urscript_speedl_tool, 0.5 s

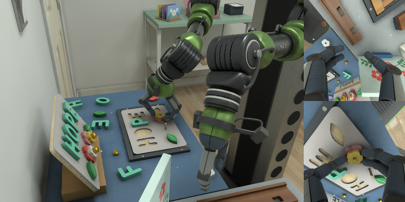R 28 487 740, 0 100 0, 93 0 -37, 31, tips 0 -25 129, 12 23 131, -12 23 131. L 116 387 388, 0 100 0, -43 0 -90, 45, tips 0 32 145, 12 -31 146, -12 -31 146. Base. Camera 1268, 0 50 87, 100 0 0

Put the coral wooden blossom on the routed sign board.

speedl(in_tool([0.001, 0.001, -0.003, 0.00, 0.00, 0.00]), a=5) # right
rq_move(154) # right
set_thumb([0.000, -0.010, 0.004]) # right
set_index([0.000, 0.012, 0.002]) # right
set_middle([0.000, 0.013, 0.004]) # right
speedl(in_tool([0.000, 0.000, 0.000, 0.00, 0.00, 0.00]), a=5) # left
rq_move(162) # left
set_thumb([0.000, 0.000, 0.000]) # left
set_index([0.000, 0.000, 0.000]) # left
set_middle([0.000, 0.000, 0.000]) # left
set_base([0.000, 0.000, 0.000])
